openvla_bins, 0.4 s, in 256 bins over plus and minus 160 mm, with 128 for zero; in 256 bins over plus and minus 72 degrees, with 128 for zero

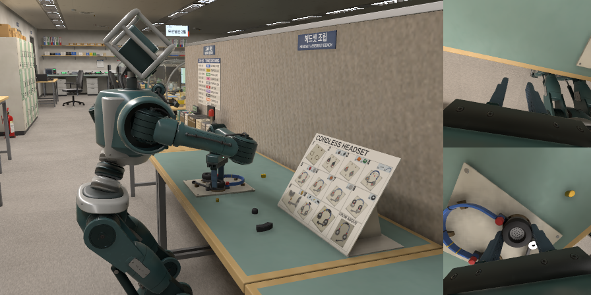R -16 141 1647, 0 98 21, -38 19 -91, 57. L -292 -70 1954, 0 98 21, 31 20 -93, 37. Base. Camera 517, 0 -98 -21

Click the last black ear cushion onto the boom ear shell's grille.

128 133 129 128 128 128 93 128 128 128 128 128 128 87 128 128 128
